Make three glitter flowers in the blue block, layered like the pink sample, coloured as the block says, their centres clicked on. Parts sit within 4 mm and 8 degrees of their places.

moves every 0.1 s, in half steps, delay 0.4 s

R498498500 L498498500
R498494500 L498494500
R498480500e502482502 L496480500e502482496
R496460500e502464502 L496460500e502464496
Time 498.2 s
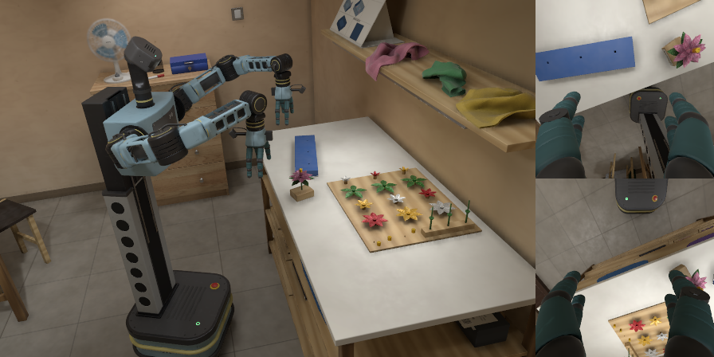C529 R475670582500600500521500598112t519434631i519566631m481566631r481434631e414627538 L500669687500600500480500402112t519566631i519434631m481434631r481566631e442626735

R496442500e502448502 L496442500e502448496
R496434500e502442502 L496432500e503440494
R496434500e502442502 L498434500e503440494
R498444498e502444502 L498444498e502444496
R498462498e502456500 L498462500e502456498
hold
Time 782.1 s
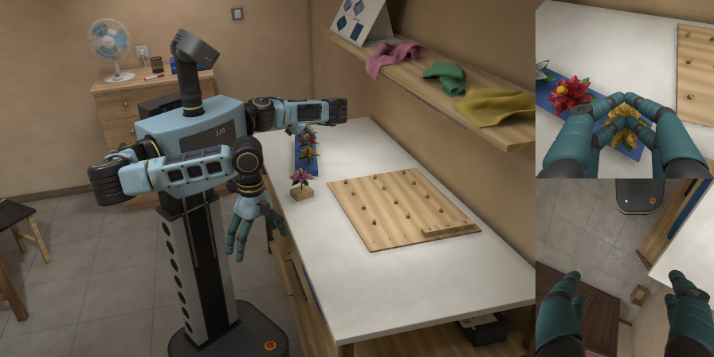C529 R478655458500600500576500565112t519434631i519566631m481566631r481434631e402611460 L526699692559577524538500408000t519506631i519493631m481495631r481508630e543642623

hold
hold
L484484505t500498499
L467468509t500504500i500498500m500498500r500502500
L436450519t500518501i500484501m500482502r500517501
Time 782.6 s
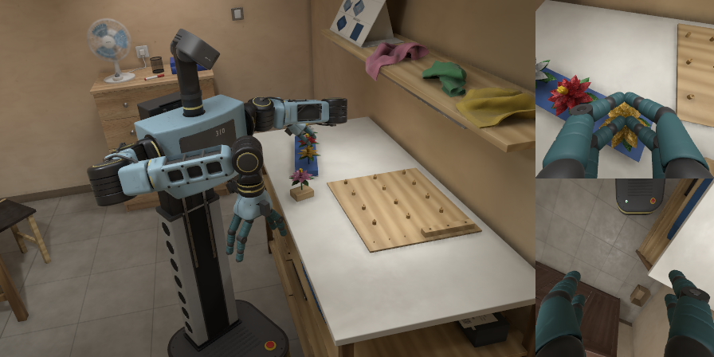C529 R478655458500600500576500565112t519434631i519566631m481566631r481434631e402611460 L526699692559577524538500408000t519506631i519493631m481495630r481508630e543642623

L411440528t500530501i500471501m500469501r500529501
L396436533t500528500i500471500m500469500r500529500
L395438532t500517499m500480499r500519499
L411448528i500491499r500509499
L434460520r500503500
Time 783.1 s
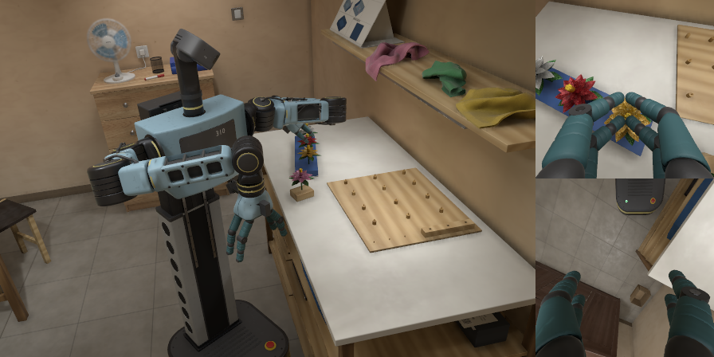C529 R478655458500600500576500565112t519434631i519566631m481566631r481434631e402611460 L520694694559577525538500408015t519517632i519485632m481486632r481516631e541641630

L461476512t500500499m500499500
L481488505t500499500r500499500
Lm500501500r500499500
Li500501500
Lr500499500
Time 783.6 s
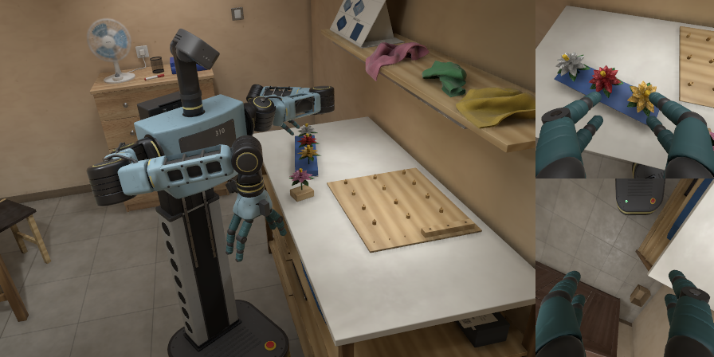C529 R478655458500600500576500565112t519434631i519566631m481566631r481434631e402611460 L503684699559577524538500408062t519539631i519461631m481461631r481540631e533637644

hold
hold
hold
hold
hold
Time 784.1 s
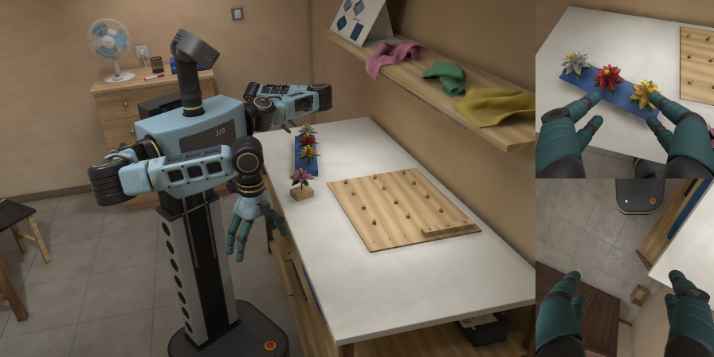C529 R478655458500600500576500565112t519434631i519566631m481566631r481434631e402611460 L502683700559577524538500408061t519538631i519461631m481461631r481539631e532636644

hold
hold
hold
hold
hold
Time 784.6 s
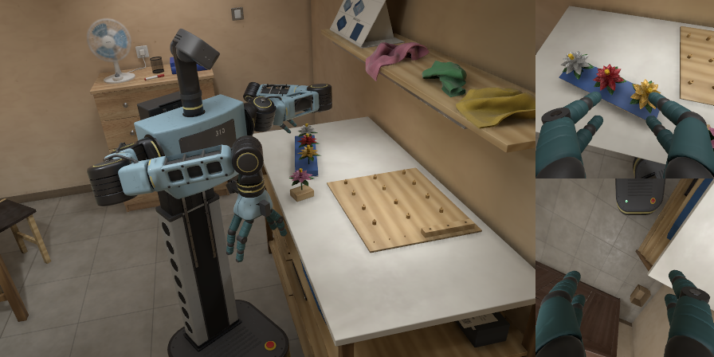C529 R478655458500600500576500565112t519434631i519566631m481566631r481434631e402611460 L502683700559577524538500408061t519538631i519462631m481461631r481539631e532636644

done
